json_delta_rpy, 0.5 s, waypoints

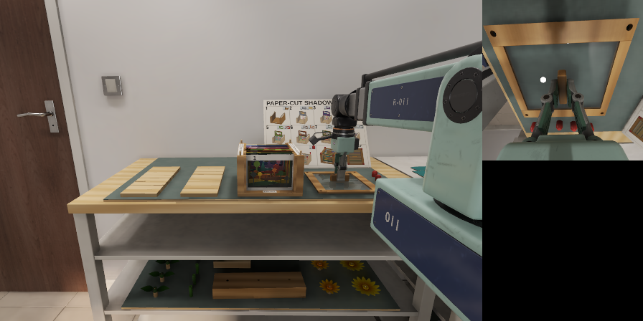R 38 -547 837, 0 0 -100, -3 -100 0, 13. Base. Camera 371 268 1108, -1 -97 -25, -100 1 -1

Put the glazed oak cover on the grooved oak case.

{"arm": {"position": {"x": 3.6, "y": -0.5, "z": 117.1}, "grip": 0.00}, "base": {"forward": -0.2, "left": 0.0, "turn_left": 0.0}}
